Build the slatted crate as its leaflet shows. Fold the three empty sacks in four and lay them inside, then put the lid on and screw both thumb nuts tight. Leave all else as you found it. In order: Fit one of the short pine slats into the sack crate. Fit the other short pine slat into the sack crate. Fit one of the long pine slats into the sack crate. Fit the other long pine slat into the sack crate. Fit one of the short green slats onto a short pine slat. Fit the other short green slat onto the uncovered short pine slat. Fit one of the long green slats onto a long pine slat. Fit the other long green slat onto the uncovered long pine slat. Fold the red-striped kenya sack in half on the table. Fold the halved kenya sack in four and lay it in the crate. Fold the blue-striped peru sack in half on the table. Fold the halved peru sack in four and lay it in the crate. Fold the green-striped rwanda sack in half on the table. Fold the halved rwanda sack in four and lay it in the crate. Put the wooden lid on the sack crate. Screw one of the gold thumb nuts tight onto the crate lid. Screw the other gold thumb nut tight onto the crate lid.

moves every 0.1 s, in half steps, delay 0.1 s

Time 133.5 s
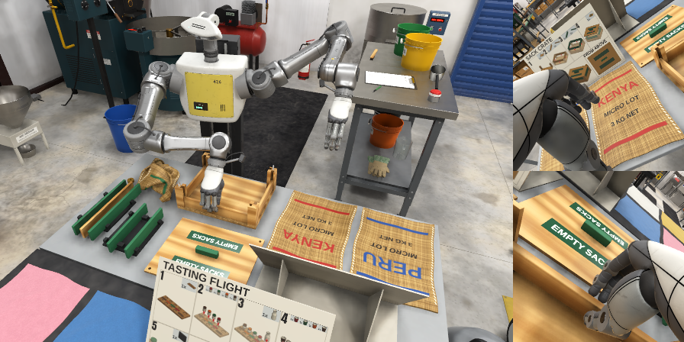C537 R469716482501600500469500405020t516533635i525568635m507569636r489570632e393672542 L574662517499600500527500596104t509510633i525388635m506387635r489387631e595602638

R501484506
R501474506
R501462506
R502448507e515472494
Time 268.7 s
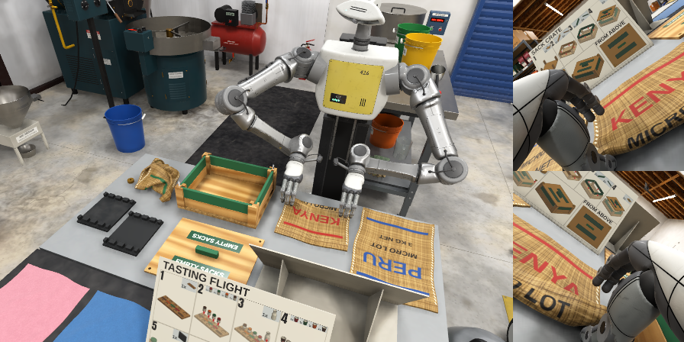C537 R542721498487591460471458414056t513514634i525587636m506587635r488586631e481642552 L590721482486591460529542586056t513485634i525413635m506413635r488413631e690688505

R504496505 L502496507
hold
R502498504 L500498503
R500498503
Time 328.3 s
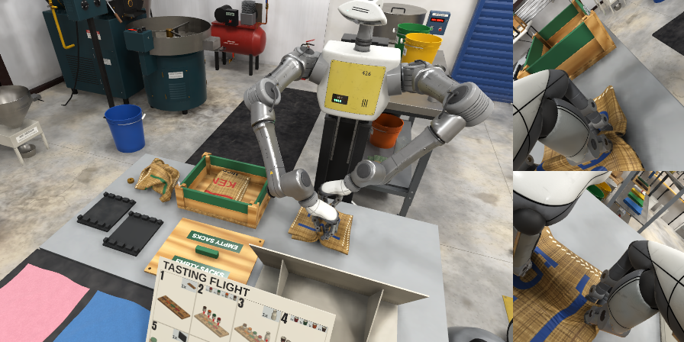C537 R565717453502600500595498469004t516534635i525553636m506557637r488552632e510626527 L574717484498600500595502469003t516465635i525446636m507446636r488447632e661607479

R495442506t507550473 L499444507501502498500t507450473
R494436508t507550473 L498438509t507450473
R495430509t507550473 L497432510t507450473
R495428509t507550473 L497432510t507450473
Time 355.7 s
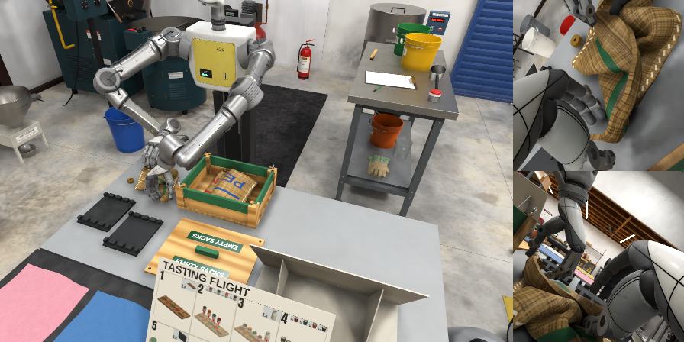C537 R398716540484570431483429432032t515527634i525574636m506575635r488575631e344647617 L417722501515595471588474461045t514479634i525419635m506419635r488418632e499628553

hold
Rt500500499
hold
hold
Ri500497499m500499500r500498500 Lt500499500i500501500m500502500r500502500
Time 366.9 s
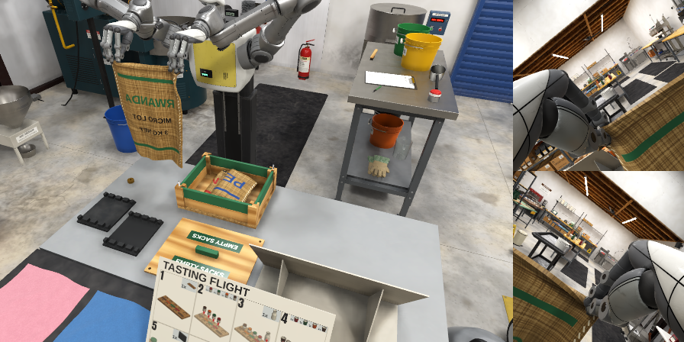C537 R388597528482582445474443422000t518545634i525550634m507556637r488551632e341565647 L440597510477582447533558575000t517457634i526443636m506448636r488448632e550552590

R503500502t507545472 Lt507454472
Rt507545472 Lt507454472
R503498502t507545472 Lt507454472
R502496504t507545472 L502498507t507454472
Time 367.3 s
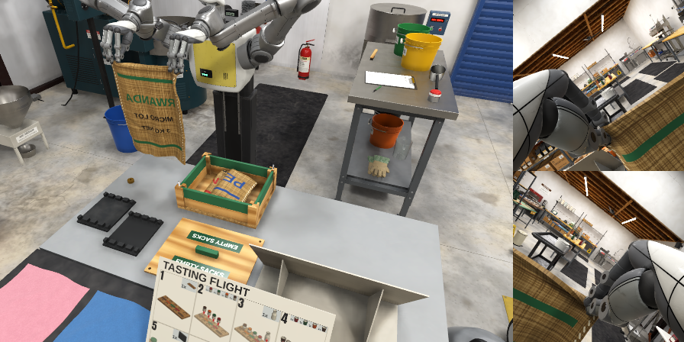C537 R388597528482582445474443422000t518545634i525550634m507556637r488551632e341565647 L440598510477582447533558575000t517457634i526443636m506448636r488448632e549552590

R502496504t507545472 Lt507454472
Rt507545472 Lt507454472
Rt507545472 Lt507454472
R503500502t507545472 Lt507455472
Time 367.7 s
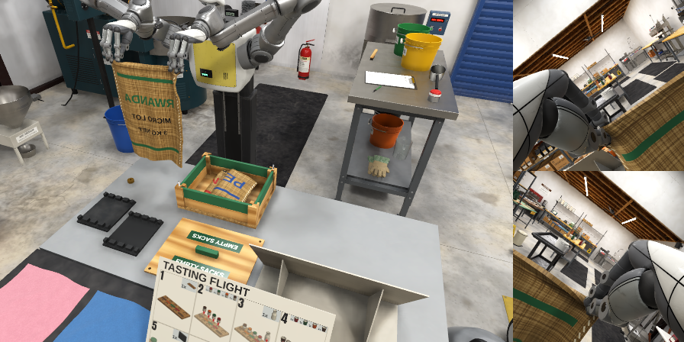C537 R388597528482582445474443422000t518545634i525550634m507556637r488551632e341565647 L440597511477582447533558575000t517457634i526443636m506448636r488448632e550552590

Rt507545472 Lt507455472
Rt507545472 Lt507454472
Rt507545472 Lt507454472
Rt507545472 Lt507454472
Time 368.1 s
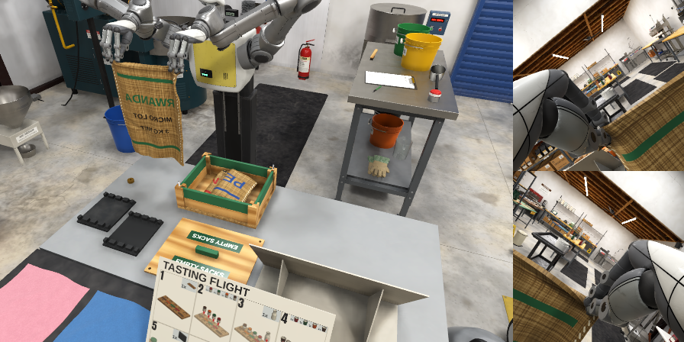C537 R388597528482582445474443422000t518545634i525550634m507556637r488551632e341565647 L440597511477582447533558575000t517457634i526443636m506448636r488448632e550552590

Rt507545472 Lt507454472
Rt507545472 Lt507454472
Rt507545472 Lt507455472
Rt507545472 Lt507455472
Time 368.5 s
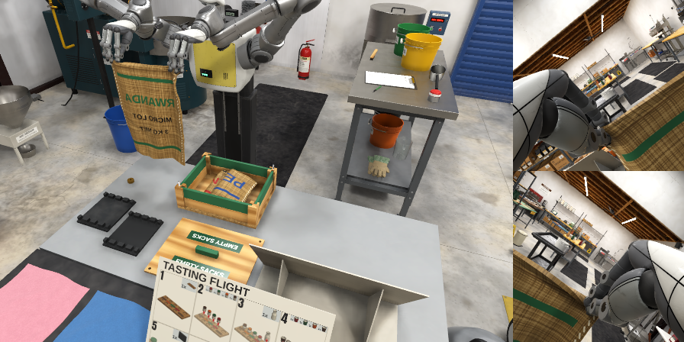C537 R388597528482582445474443422000t518545634i525550634m507556637r488551632e341565647 L440597511477582447533558575000t517457634i526443636m506448636r488448632e550552590

Rt507545472 Lt507454472
Rt507545472 Lt507454472
Rt507545472 Lt507454472
Rt507545472 Lt507454472
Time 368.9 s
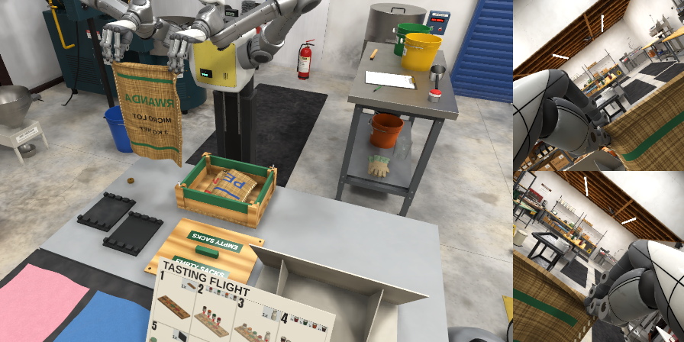C537 R388597528482582445474443422000t518545634i525550634m507556637r488551632e341565647 L440597511477582447533558575000t517457634i526443636m506448636r488448632e550552590

Rt507545472 Lt507455472
Rt507545472 Lt507455472
Rt507545472 Lt507454472
Rt507545472 Lt507454472
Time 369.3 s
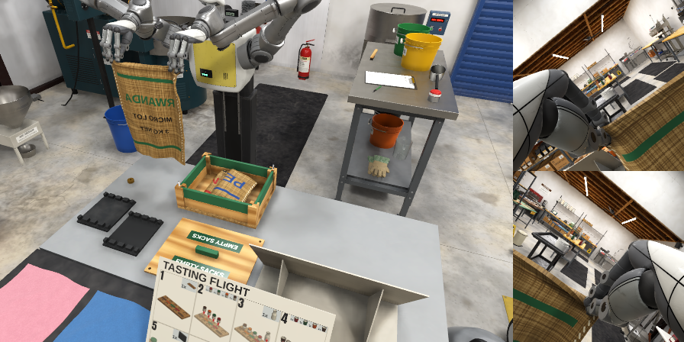C537 R388597528482582445474443422000t518545634i525550634m507556637r488551632e341565647 L440597511477582447533558575000t517457634i526443636m506448636r488448632e550552590

Rt507545472 Lt507454472
Rt507545472 Lt507455472
Rt507545472 Lt507455472
Rt507545472 Lt507454472
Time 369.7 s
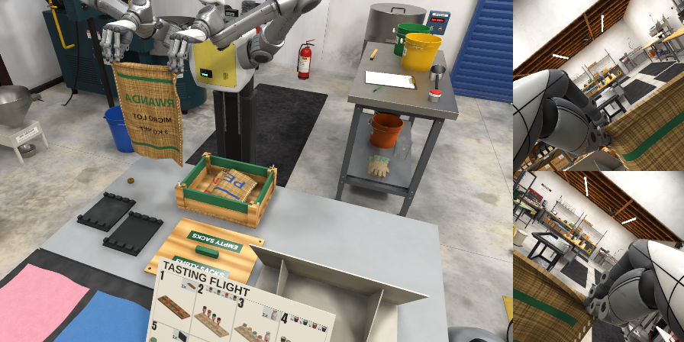C537 R388597528482582445474443422000t518545634i525550634m507556637r488551632e341565647 L440597511477582447533558575000t517457634i526443636m506448636r488448632e550552590

Rt507545472 Lt507454472
Rt507545472 Lt507454472
Rt507545472 Lt507455472
Rt507545472 Lt507455472
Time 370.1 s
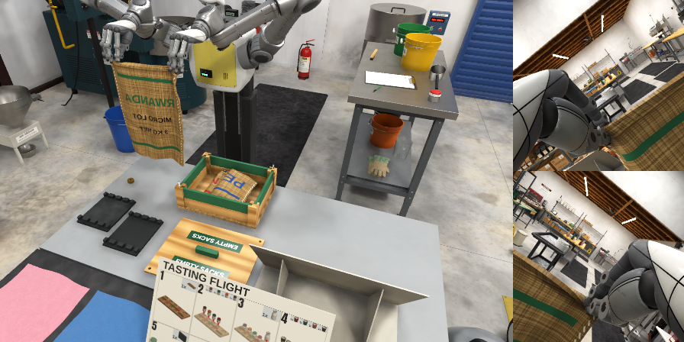C537 R388597528482582445474443422000t518545634i525550634m507556637r488551632e341565647 L440597511477582447533558575000t517457634i526443636m506448636r488448632e550552590

Rt507545472 Lt507454472
Rt507545472 Lt507454472
Rt507545472 Lt507454472
Rt507545472 Lt507455472
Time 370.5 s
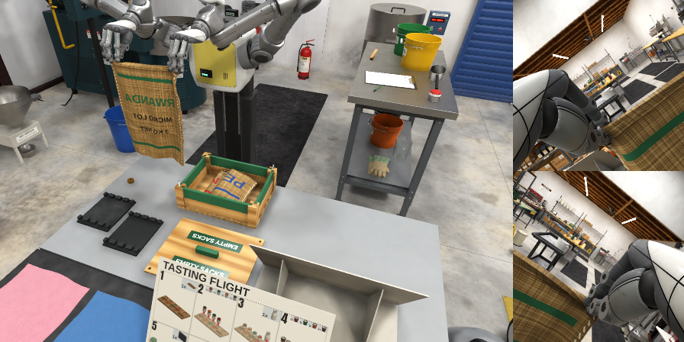C537 R388597528482582445474443422000t518545634i525550634m507556637r488551632e341565647 L440597511477582447533558575000t517457634i526443636m506448636r488448632e550552590

Rt507545472 Lt507455472
Rt507545472 Lt507454472
Rt507545472 Lt507454472
Rt507545472 Lt507454472
Rt507545472 Lt507455472 B500502500
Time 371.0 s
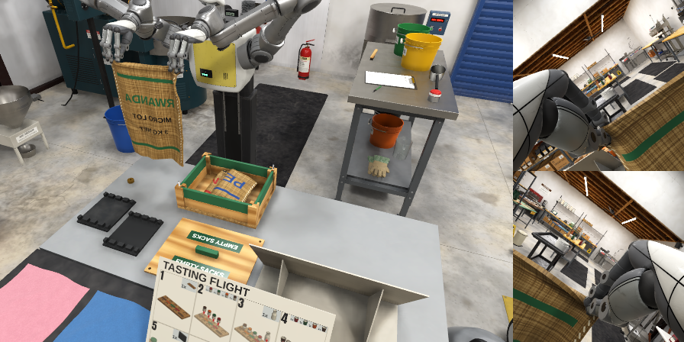C537 R388597528482582445474443422000t518545634i525550634m507556637r488551632e341565647 L440597511477582447533558575000t517457634i526443636m506448636r488448632e550552590

Rt507545472 Lt507455472 B500507500
Rt507545472 Lt507454472 B501515500
Rt507545472 Lt507454472 B501523500
Rt507545472 Lt507454472 B501531500
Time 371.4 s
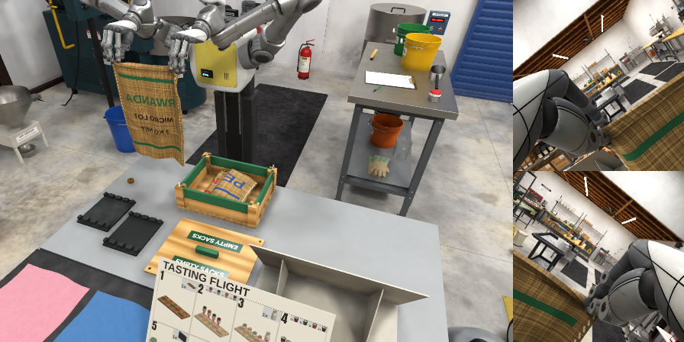C537 R390597527482582445474442423000t518545634i525550634m507556637r488551632e344565646 L441597510477582447533558575000t517457634i526443636m506448636r488448632e552552589

Rt507545472 Lt507454472 B501538500
Rt507545472 Lt507455472 B502545500
Rt507545472 Lt507455472 B502551501
Rt507545472 Lt507454472 B502556501
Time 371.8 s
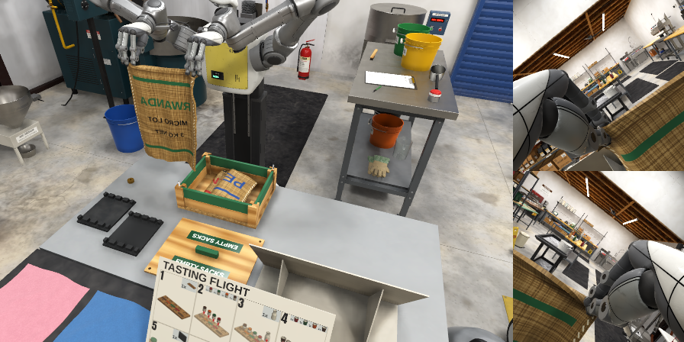C537 R405597521482582445474442422000t518545634i525550634m507556637r488551632e358565640 L457597504477582447533558575000t517457634i526443636m506448636r488448632e567552584

Rt507545472 Lt507454472 B502561500
Rt507545472 Lt507454472 B503566500
Rt507545472 Lt507455472 B503570500
Rt507545472 Lt507455472 B503572500
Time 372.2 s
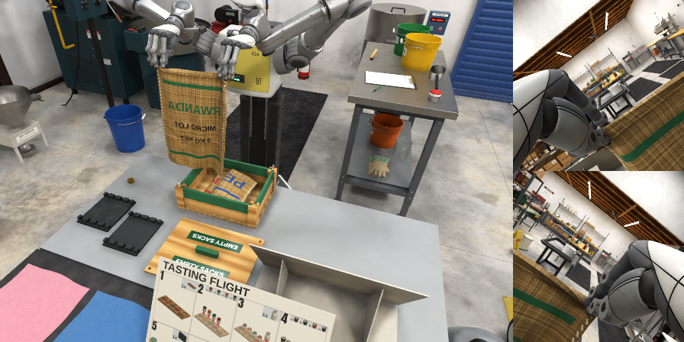C537 R432596513482582445475442422000t518545634i525550634m507556637r488551632e381566630 L484597496476581447532558575000t517457634i526443636m506448636r488448632e589552574

Rt507545472 Lt507454472 B504573500
Rt507545472 Lt507454472 B504573500
Rt507545472 Lt507454472 B503573500
R499500507499500502500t507545472 Lt507454472 B502571501
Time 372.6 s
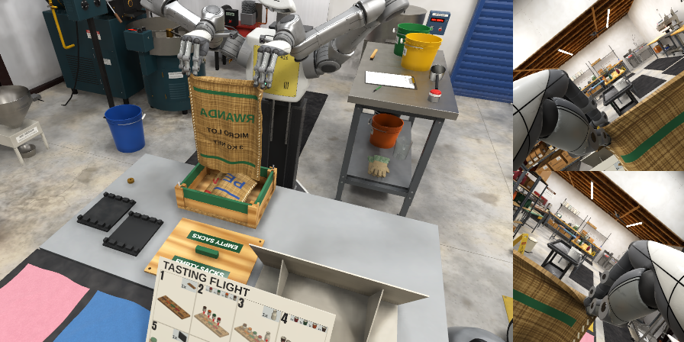C537 R458597499482582446474443422000t518545634i525550634m507556637r488551632e408568619 L509598482477582447533558575000t517457634i526443636m506448636r488448632e611551560

R510494513t507545472 Lt507454472 B501569502
Rt507545472 Lt507455472 B501565502
Rt507545472 Lt507455472 B501561502
Rt507545472 Lt507454472 B501557501
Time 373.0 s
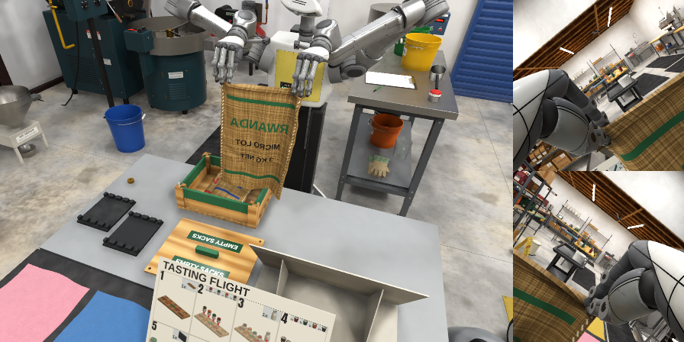C537 R486597489482582445475442422000t518545634i525550634m507556637r488551632e436567608 L538597471477582447532558575000t517457634i526443636m506448636r488448632e642551550

Rt507545472 Lt507454472 B500551502
Rt507545472 Lt507454472 B502545500
Rt507545472 Lt507455472 B504539500
Rt507545472 Lt507455472 B504533500
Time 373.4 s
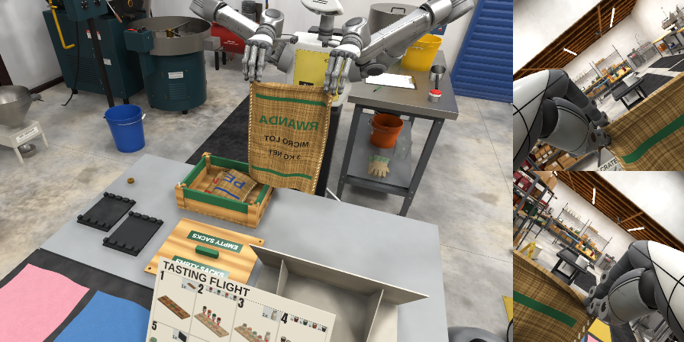C537 R505596484482581445474442423000t518545634i525550634m507556637r488551632e459568595 L557596468478581446532558575000t517457634i526443636m506448636r488448632e661553540

Rt507545472 Lt507454472 B502526500
Rt507545472 Lt507454472 B500518499
Rt507545472 Lt507454472 B500509499
Rt507545472 Lt507455472
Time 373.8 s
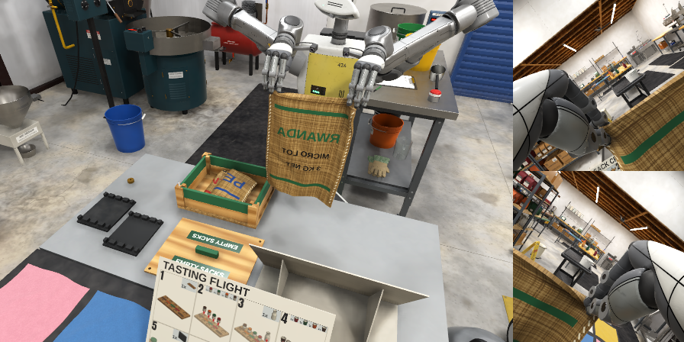C537 R518597476482582445475442422000t518545634i525550634m507556637r488551632e470568590 L570598459477582447532558575000t517457634i526443636m506448636r488448632e672554535

Rt507545472 Lt507455472
Rt507545472 Lt507454472
Rt507545472 Lt507454472
Rt507545472 Lt507454472
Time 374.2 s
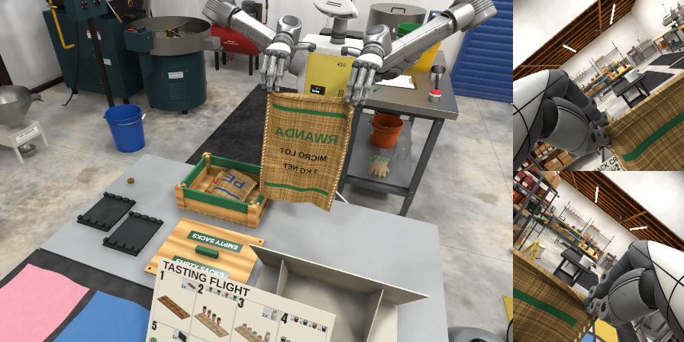C537 R516598475482582446474443422000t518545634i525550634m507556637r488551632e471568589 L568598459477582447532557575000t517457634i526443636m506448636r488448632e672554535

Rt507545472 Lt507455472
Rt507545472 Lt507455472
Rt507545472 Lt507454472
Rt507545472 Lt507454472
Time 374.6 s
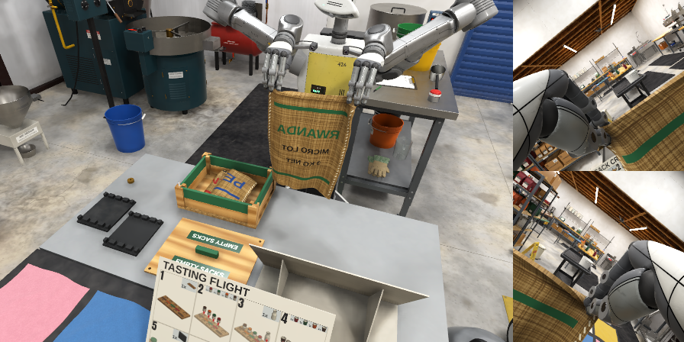C537 R517597477482582445475442422000t518545634i525550634m507556637r488551632e471568589 L569597460477582447532558575000t517457634i526443636m506448636r488448632e673554535

Rt507545472 Lt507454472
Rt507545472 Lt507455472
Rt507545472 Lt507455472
Rt507545472 Lt507454472
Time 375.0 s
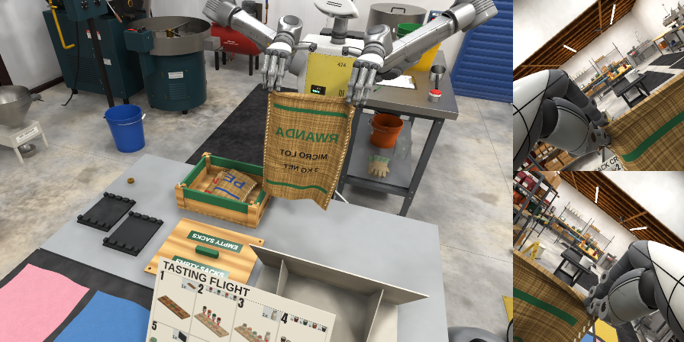C537 R517597476482582445475442422000t518545634i525550634m507556637r488551632e471568589 L569598459477582447532558575000t517457634i526443636m506448636r488448632e672554535

Rt507545472 Lt507454472
Rt507545472 Lt507454472
Rt507545472 Lt507455472
Rt507545472 Lt507455472
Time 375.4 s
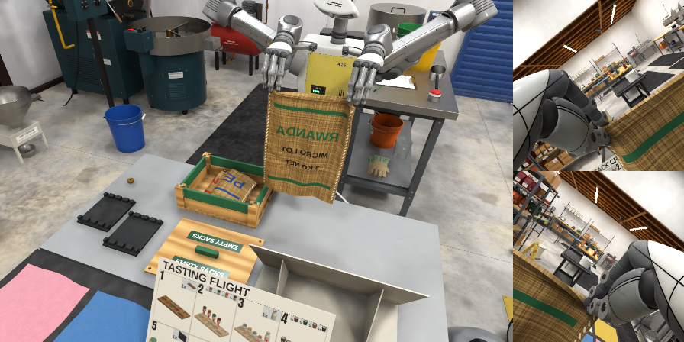C537 R517597476482582445475442422000t518545634i525550634m507556637r488551632e471568589 L569598459477582447532558575000t517457634i526443636m506448636r488448632e672554535

Rt507545472 Lt507454472
Rt507545472 Lt507454472
Rt507545472 Lt507454472
Rt507545472 Lt507455472
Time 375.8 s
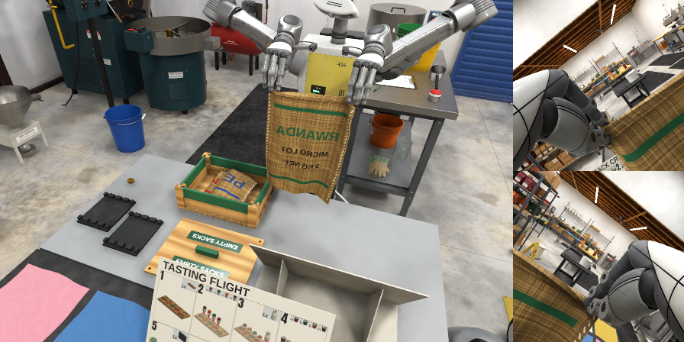C537 R517597476482582445475442422000t518545634i525550634m507556637r488551632e471568589 L569598459477582447532558575000t517457634i526443636m506448636r488448632e672554535

Rt507545472 Lt507455472
Rt507545472 Lt507454472
Rt507545472 Lt507454472
Rt507545472 Lt507454472
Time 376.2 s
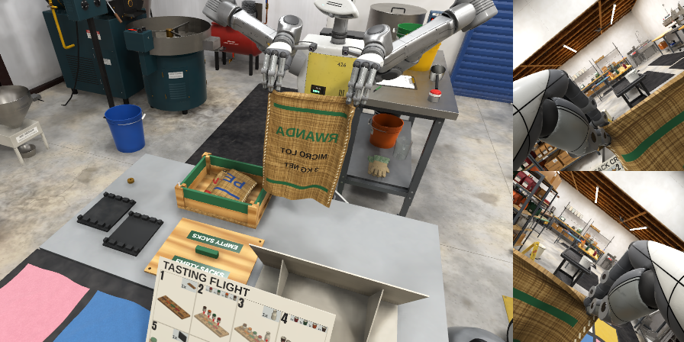C537 R517597476482582445475442422000t518545634i525550634m507556637r488551632e471568589 L569598459477582447532558575000t517457634i526443636m506448636r488448632e672554535

Rt507545472 Lt507455472
Rt507545472 Lt507455472
Rt507545472 Lt507454472
Rt507545472 Lt507454472
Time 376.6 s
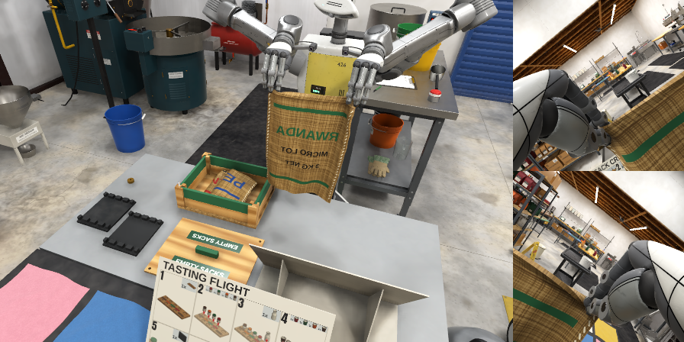C537 R517597476482582445475442422000t518545634i525550634m507556637r488551632e471568589 L569598459477582447532558575000t517457634i526443636m506448636r488448632e672554535

Rt507545472 Lt507454472
Rt507545472 Lt507455472
Rt507545472 Lt507455472
Rt507545472 Lt507454472
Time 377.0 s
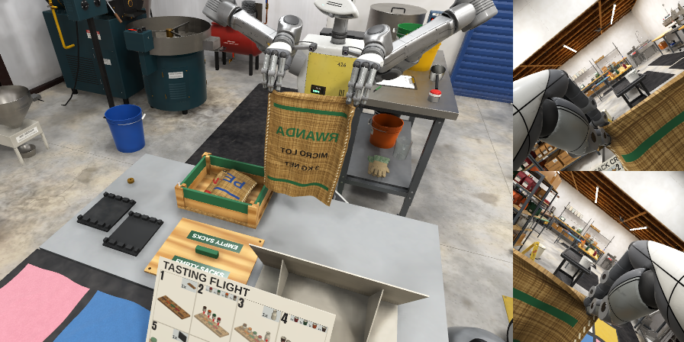C537 R517597476482582445475442422000t518545634i525550634m507556637r488551632e471568589 L569598459477582447532558575000t517457634i526443636m506448636r488448632e672554535

Rt507545472 Lt507454472
Rt507545472 Lt507454472
Rt507545472 Lt507455472
Rt507545472 Lt507455472
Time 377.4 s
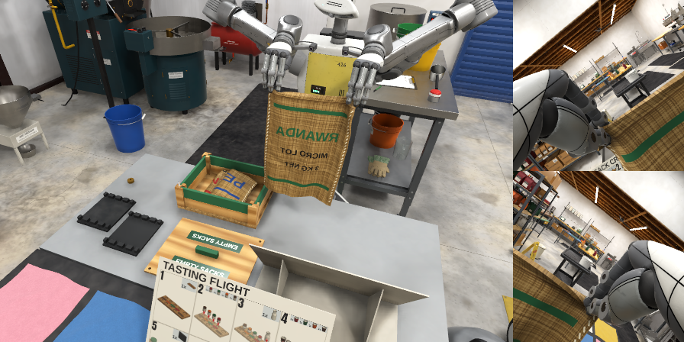C537 R517597476482582445475442422000t518545634i525550634m507556637r488551632e471568589 L569598459477582447532558575000t517457634i526443636m506448636r488448632e672554535

Rt507545472 Lt507454472
Rt507545472 Lt507454472
Rt507545472 Lt507454472
Rt507545472 Lt507455472
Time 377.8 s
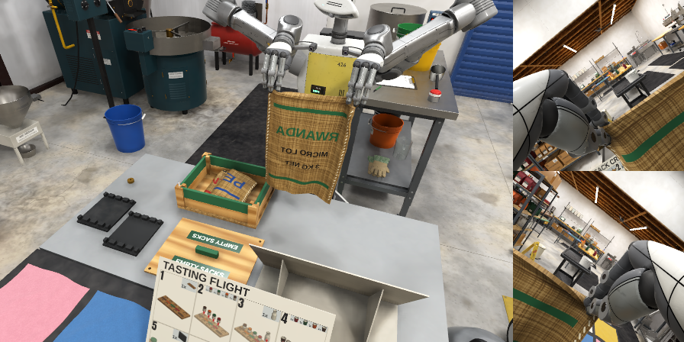C537 R517597476482582445475442422000t518545634i525550634m507556637r488551632e471568589 L569598459477582447532558575000t517457634i526443636m506448636r488448632e672554535

Rt507545472 Lt507455472
Rt507545472 Lt507454472
Rt507545472 Lt507454472
Rt507545472 Lt507454472
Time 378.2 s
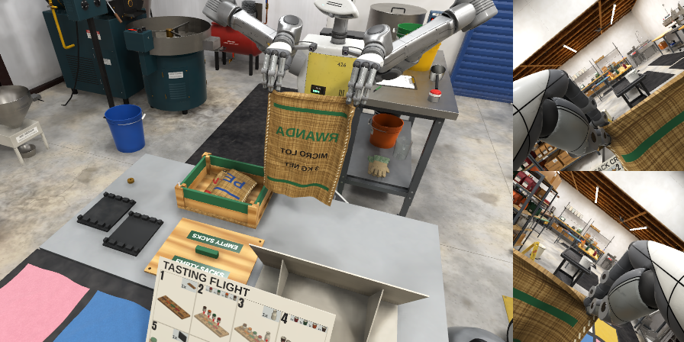C537 R517597476482582445475442422000t518545634i525550634m507556637r488551632e471568589 L569598459477582447532558575000t517457634i526443636m506448636r488448632e672554535

R502498504t507545472 L502498504t507455472
R504500505t507545472 L504500505t507455472e501508493
R508504509503500500500t507545472 L508504509503498500500t507454472e505510491
R513508513507500498500t507545472 L513508513507498498500t507454472e509510492
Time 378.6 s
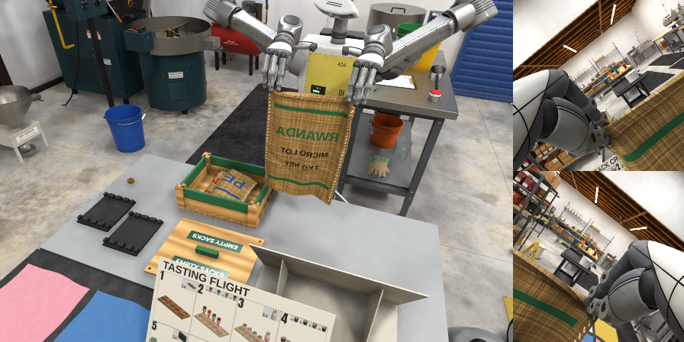C537 R517597476482582445475442422000t518545634i525550634m507556637r488551632e471568589 L569598460477582447532558575000t517457634i526443636m506448636r488448632e673554535

R519512517510500497500t507545472 L521512516508498496500t507454472e511508499
R526518522512500497500t507545472 L524516521511498496500t507454472e511502506
R530522526514500495500t507545472 L530520526514496495500t507454472
R534524529515502494500t507545472 L532524530515496494500t507454472
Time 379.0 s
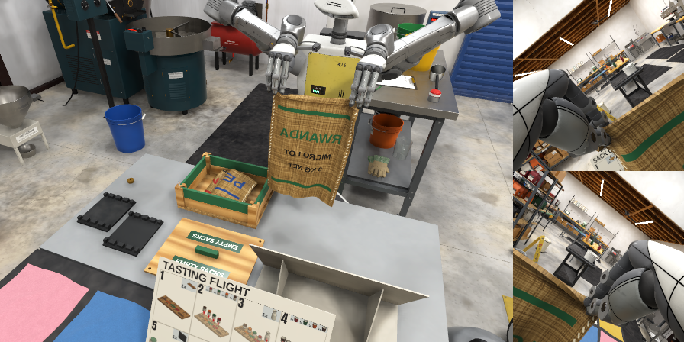C537 R521601479484585451474448419000t518545634i525550634m507556637r488551632e472567589 L573601462480585452532552579000t517457634i526443636m506448636r488448632e676556535

R535526530516502495500t507545472 L534526531516494492500t507454472
R535528530516500495500t507545472 L535526530518494493500t507454472
R532528530518500493500t507545472 L534526531518496493500t507454472i492529485e518506503
R531528532519500495500t507545472 L531528532519496492500t507455472e518512499
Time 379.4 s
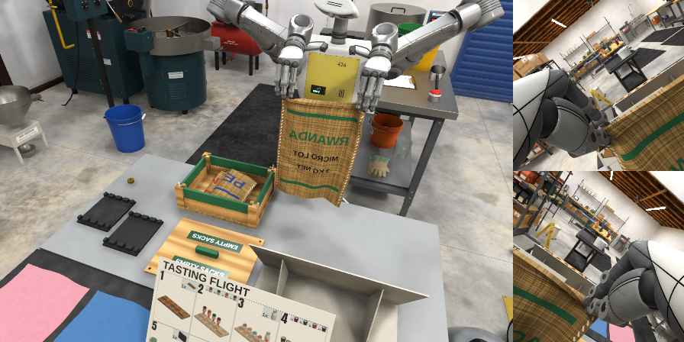C537 R528607485487591461471458414000t518545634i525550634m507556637r488551632e475565587 L580607469485591461531542586000t517457634i526443636m506448636r488448632e680555538

R530528533519500495500t507545472 L528528532519496492500t507455472e513506503
R526528535518500493500t507545472 L524530534518498493500t507454472e508500506
R522528537518500493500t507545472 L522528537518498493500t507454472
R519530540518500493500t507545472 L518528539518498493500t507454472
